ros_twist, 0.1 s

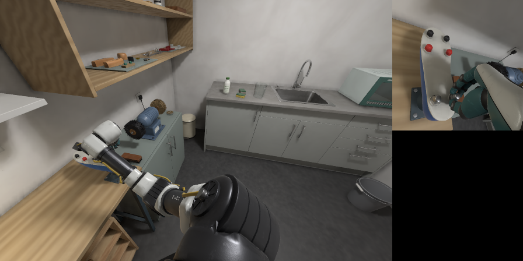R 595 -367 1026, 1 1 -100, 91 -42 1, 9, tips 16 34 124, 24 57 126, 5 59 126, -10 40 61, -21 40 55. Base. Camera 30 -84 1535, 31 -74 -60, -92 -39 1

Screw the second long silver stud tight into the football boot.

twist: {linear: {x: -0.004, y: 0.000, z: 0.001}, angular: {x: 0.03, y: -0.01, z: -2.00}}
gripper: {position: 0.000}
thumb: {thumb_x: 0.000, thumb_y: 0.000, thumb_z: 0.000}
index: {index_x: 0.000, index_y: 0.000, index_z: 0.000}
middle: {middle_x: 0.000, middle_y: 0.000, middle_z: 0.000}
ring: {ring_x: 0.000, ring_y: 0.000, ring_z: -0.009}
little: {little_x: -0.006, little_y: -0.003, little_z: -0.013}
cmd_vel: {linear: {x: 0.000, y: 0.000}, angular: {z: 0.00}}
